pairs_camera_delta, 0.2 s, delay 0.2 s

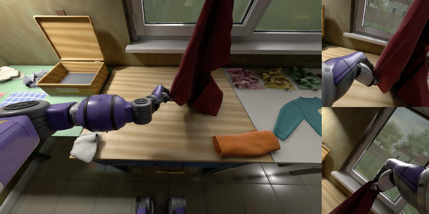R 157 -342 224, -11 10 99, -19 -98 8, 0, tips 16 39 125, 19 53 126, 4 49 126, -12 47 122. L 54 -52 528, 70 15 70, 29 83 -47, 0, tips 14 -37 125, 20 -51 126, 4 -48 126, -13 -47 121. Base. Head 0 53. Camera 1293, 0 -61 -80

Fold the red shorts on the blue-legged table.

R: position x=+12 y=-9 z=-4 rotation rx=-0.1 ry=-1.1 rz=+0.2 thumb thumb_x=+2 thumb_y=+24 thumb_z=-10 index index_x=+1 index_y=-14 index_z=-6 middle middle_x=+1 middle_y=-7 middle_z=-4 ring ring_x=+0 ring_y=+1 ring_z=+0 | L: position x=-43 y=-21 z=-33 rotation rx=+0.5 ry=-4.9 rz=+1.9 thumb thumb_x=+3 thumb_y=-23 thumb_z=-9 index index_x=+0 index_y=+14 index_z=-6 middle middle_x=+1 middle_y=+8 middle_z=-4 ring ring_x=+0 ring_y=+0 ring_z=+0 | base forward=+0 left=+0 turn_left=+0.0
